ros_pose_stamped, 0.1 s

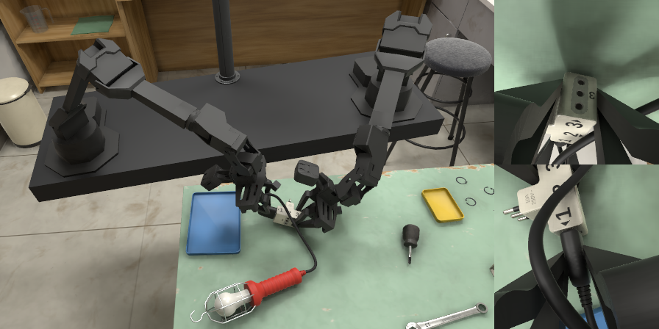R 410 -4 47, 14 27 -95, 93 -36 3, 13. L 437 62 20, -15 -65 -74, 93 -34 11, 24. Camera 933 -122 760, -68 10 -72, 19 98 -4
right_pose: {position: {x: 0.4103, y: -0.0042, z: 0.0475}, orientation: {x: -0.812, y: -0.562, z: -0.136, w: 0.074}}
right_gripper: {position: 0.0130}
left_pose: {position: {x: 0.4371, y: 0.0622, z: 0.0204}, orientation: {x: 0.776, y: 0.518, z: -0.261, w: 0.247}}
left_gripper: {position: 0.0242}

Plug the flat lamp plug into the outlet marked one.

right_pose: {position: {x: 0.4104, y: -0.0041, z: 0.0474}, orientation: {x: -0.812, y: -0.562, z: -0.136, w: 0.074}}
right_gripper: {position: 0.0029}
left_pose: {position: {x: 0.4372, y: 0.0623, z: 0.0204}, orientation: {x: 0.777, y: 0.518, z: -0.261, w: 0.246}}
left_gripper: {position: 0.0199}
